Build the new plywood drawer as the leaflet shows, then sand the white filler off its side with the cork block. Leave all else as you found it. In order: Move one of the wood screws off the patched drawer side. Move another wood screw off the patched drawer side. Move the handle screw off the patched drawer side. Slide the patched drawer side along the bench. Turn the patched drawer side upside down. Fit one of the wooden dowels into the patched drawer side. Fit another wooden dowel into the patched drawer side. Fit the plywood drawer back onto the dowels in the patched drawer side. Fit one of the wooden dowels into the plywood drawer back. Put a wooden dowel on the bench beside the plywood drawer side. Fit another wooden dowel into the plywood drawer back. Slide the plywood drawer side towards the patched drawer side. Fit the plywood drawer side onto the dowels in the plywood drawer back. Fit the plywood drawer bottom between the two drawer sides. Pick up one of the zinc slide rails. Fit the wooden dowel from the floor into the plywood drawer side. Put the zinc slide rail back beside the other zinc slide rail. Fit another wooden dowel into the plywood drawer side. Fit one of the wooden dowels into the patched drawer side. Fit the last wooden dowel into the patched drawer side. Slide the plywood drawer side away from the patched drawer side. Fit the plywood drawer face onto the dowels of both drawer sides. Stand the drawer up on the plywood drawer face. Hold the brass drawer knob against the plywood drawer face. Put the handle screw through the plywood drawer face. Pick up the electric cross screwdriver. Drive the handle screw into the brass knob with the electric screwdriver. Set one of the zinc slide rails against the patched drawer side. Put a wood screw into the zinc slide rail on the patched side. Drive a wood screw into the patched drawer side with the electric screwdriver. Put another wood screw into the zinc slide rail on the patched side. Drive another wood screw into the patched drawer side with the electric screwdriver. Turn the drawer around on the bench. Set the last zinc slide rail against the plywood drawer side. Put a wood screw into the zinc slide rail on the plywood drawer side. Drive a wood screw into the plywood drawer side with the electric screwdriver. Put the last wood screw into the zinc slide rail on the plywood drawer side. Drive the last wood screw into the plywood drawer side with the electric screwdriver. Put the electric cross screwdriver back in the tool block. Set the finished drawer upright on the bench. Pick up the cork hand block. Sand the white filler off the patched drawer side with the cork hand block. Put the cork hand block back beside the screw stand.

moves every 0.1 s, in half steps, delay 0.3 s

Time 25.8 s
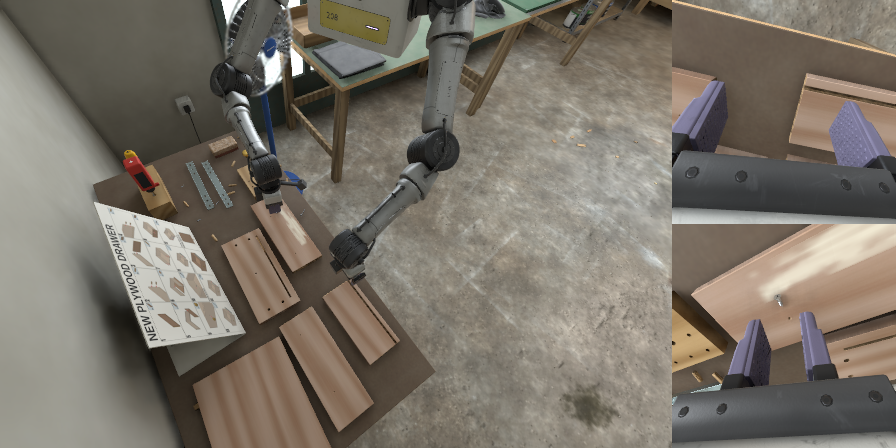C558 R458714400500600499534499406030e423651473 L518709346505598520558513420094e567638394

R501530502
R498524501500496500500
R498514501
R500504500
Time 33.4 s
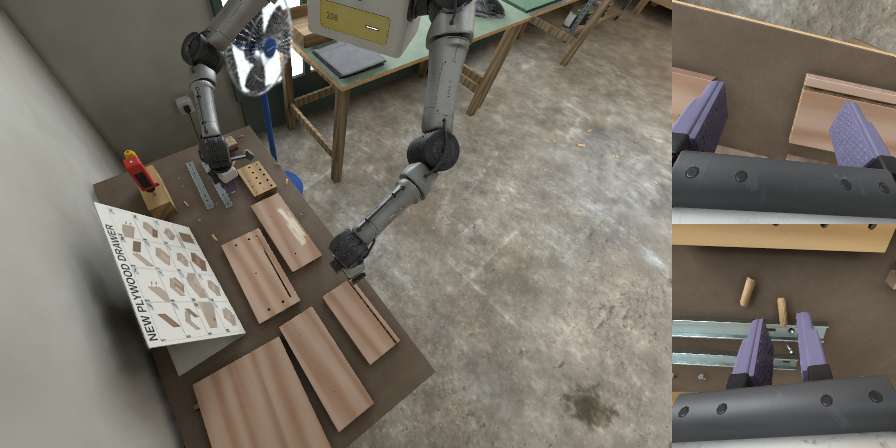C558 R418719422500600500575500433024e399643496 L518709346505598520558513420094e567638394

R600498471500484500500e543514451
R600496471500484500500e548514450
R602496470500482500500
R602496470500482500500
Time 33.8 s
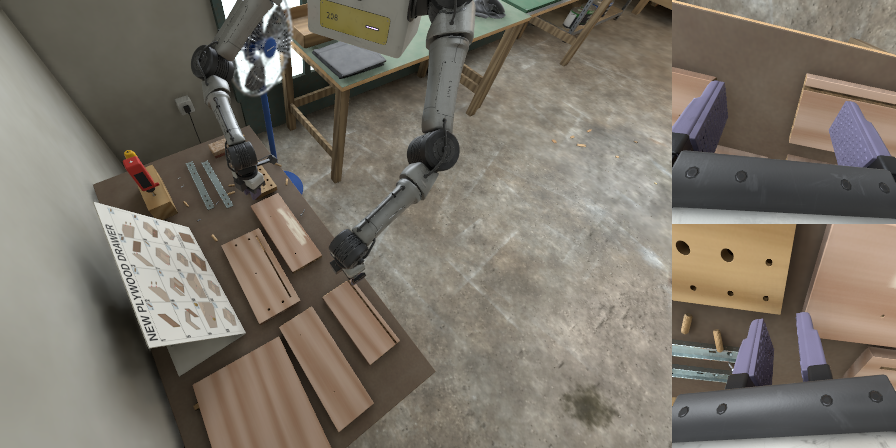C558 R440718416500600500582500443024e408647487 L518709346506598520558513420094e567638394

R600498471500484500500
R597498473500484500500
R581498478500486500500
R558496485500490500500
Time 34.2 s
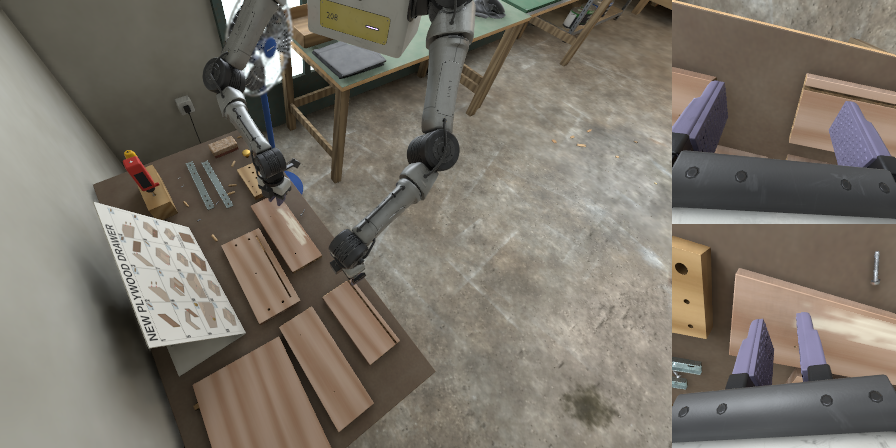C558 R462717409499600500589500454024e419650476 L518709346506598520558513420094e567638394

R528498491
hold
hold
hold
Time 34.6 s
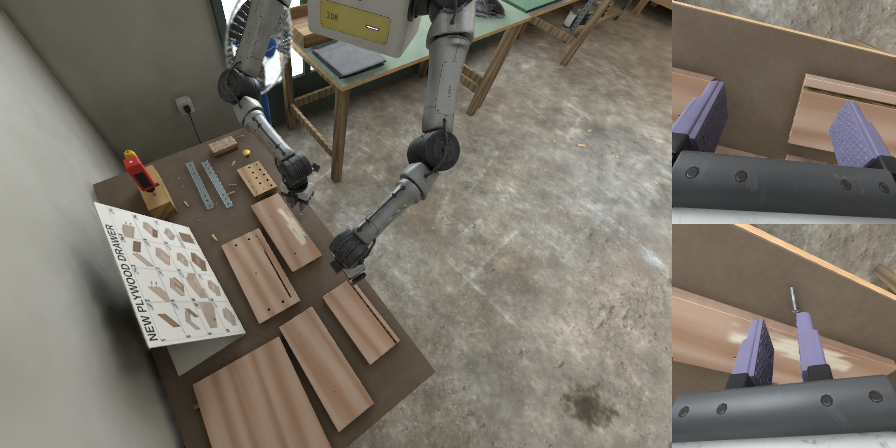C558 R479717404499600500593501463024e431652468 L518709345506598520558513420094e567638394

R502520499500500497500e503500498
R502540499
R501544502
R501540502
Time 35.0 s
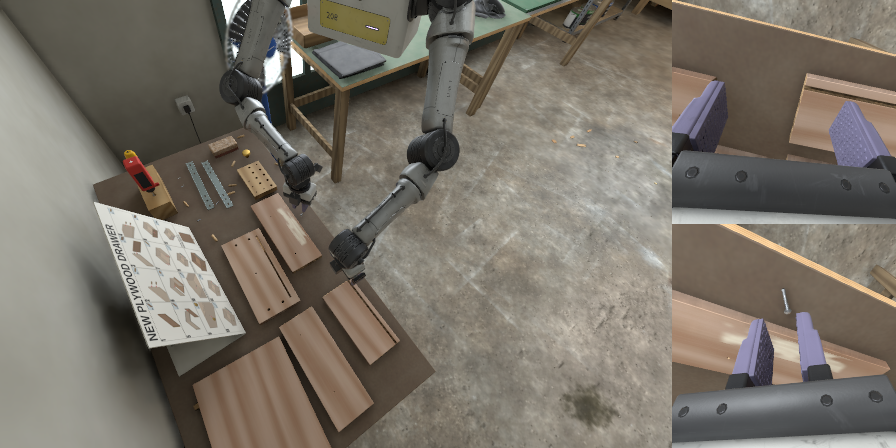C558 R480717404499600500593501464024e432652467 L518709346505598520558513420094e567638394

R500532500
R499524498
R500512500
hold
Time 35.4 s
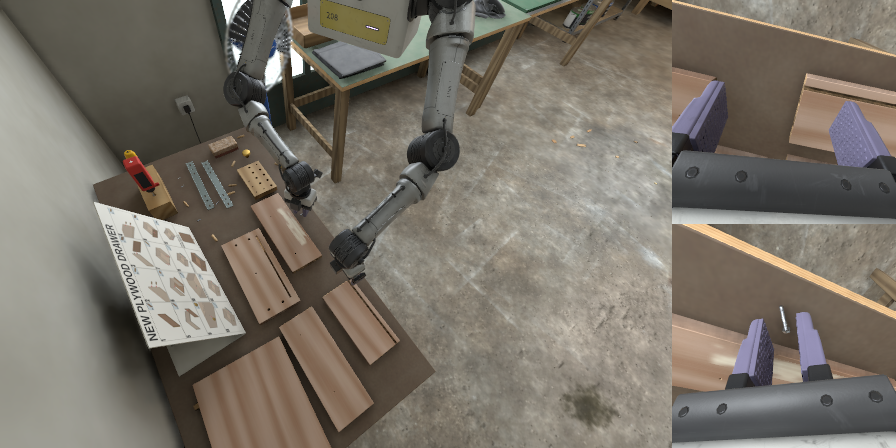C558 R481724404501600500593500464024e435654467 L518709346505598520558513420094e567638394

R500500500
R500502500500500500476
hold
hold
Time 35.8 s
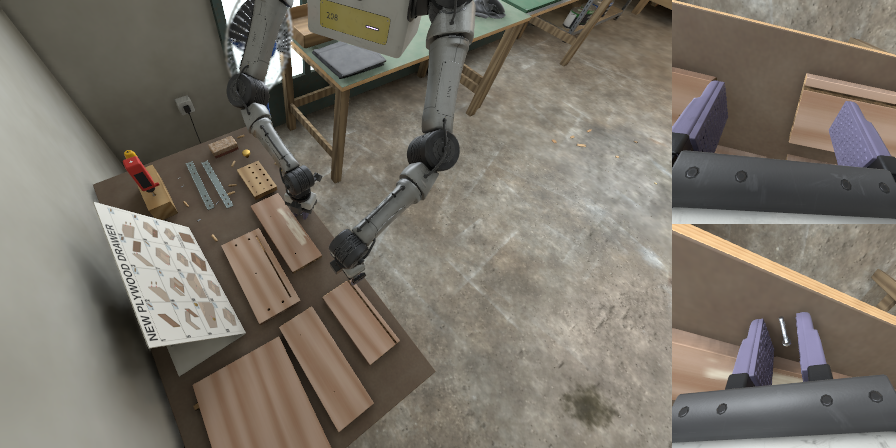C558 R480728404500600500593500464024e437654467 L518709346505598520558513420094e567638394

R500500500
hold
hold
hold
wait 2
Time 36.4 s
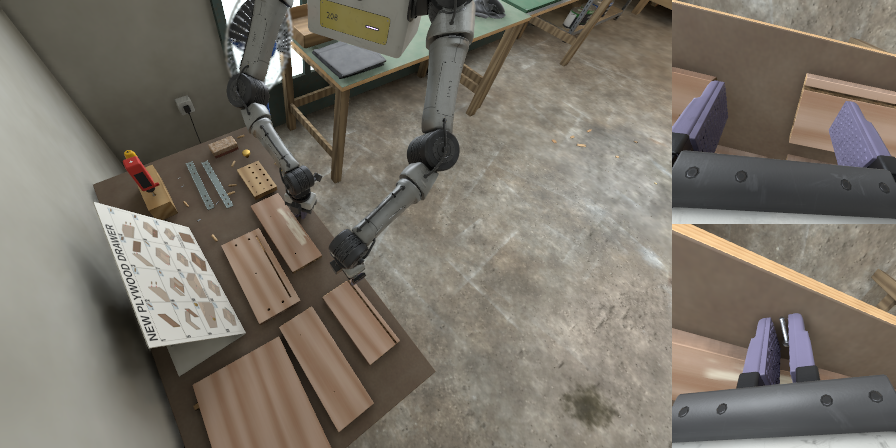C558 R480729404500600500593500464008e437654467 L518709346505598520558513420094e567638394

hold
R498478501
R492458503500496500500
R470456510500486500500
R446466517500474500500
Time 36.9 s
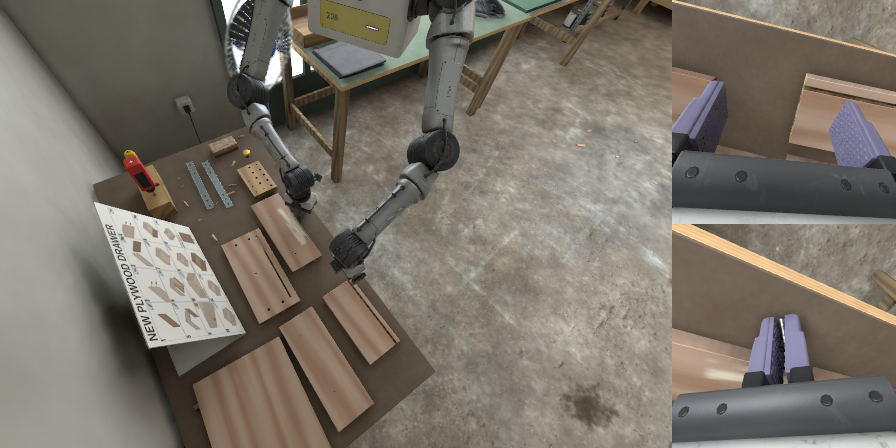C558 R480728404500600500593500464007e437654467 L518709346505598520558513420094e567638394

R423474527500462500500e423470524
R408480533502454499500
R400482533502450499500
R400484536500450500500
